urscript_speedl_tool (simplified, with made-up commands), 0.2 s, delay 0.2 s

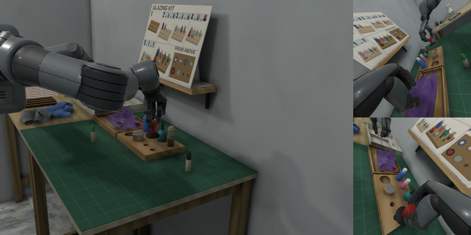R -70 391 1117, -1 100 -1, 31 1 95, 24, tips 17 24 124, 25 64 125, 6 65 124, -13 42 57. L -312 384 1460, 24 97 -9, -91 25 34, 28, tips 17 -24 123, 26 -69 125, 6 -69 124, -13 -40 66. Base. Camera 531, 1 32 95, 100 -5 0

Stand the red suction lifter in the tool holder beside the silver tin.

right: speedl(in_tool([0.129, 0.096, 0.016, 0.00, -0.01, -0.26]), a=5)
right: rq_move(229)
right: set_thumb([0.000, 0.000, 0.000])
right: set_index([0.000, 0.000, 0.000])
right: set_middle([0.000, 0.000, 0.000])
right: set_ring([0.000, 0.000, 0.000])
left: speedl(in_tool([0.000, 0.000, 0.000, 0.00, 0.00, 0.00]), a=5)
left: rq_move(180)
left: set_thumb([0.000, 0.000, 0.000])
left: set_index([0.000, 0.000, 0.000])
left: set_middle([0.000, 0.000, 0.000])
left: set_ring([0.000, 0.000, 0.000])
set_base([0.000, 0.000, 0.00])
